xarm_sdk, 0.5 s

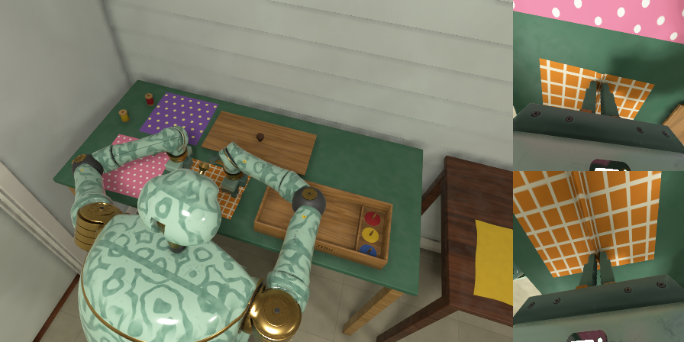R 509 71 13, 0 0 -100, 100 10 0, 8. L 488 278 13, 0 0 -100, 99 10 0, 10. Base. Camera -59 -264 1035, 54 24 -80, 44 -90 3
right.set_servo_cartesian([509.2, 71.3, 13.0, -179.8, -0.1, 95.7])
right.set_gripper_position(62)
left.set_servo_cartesian([488.1, 277.9, 13.1, 179.9, 0.2, 96.0])
left.set_gripper_position(74)
base.move(0.0, 0.0, 0.0)

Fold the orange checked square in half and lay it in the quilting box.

right.set_servo_cartesian([508.0, 71.2, 10.5, -179.5, 0.0, 95.7])
right.set_gripper_position(0)
left.set_servo_cartesian([488.6, 278.0, 10.5, 180.0, 0.2, 96.0])
left.set_gripper_position(0)
base.move(0.1, -0.1, 0.0)
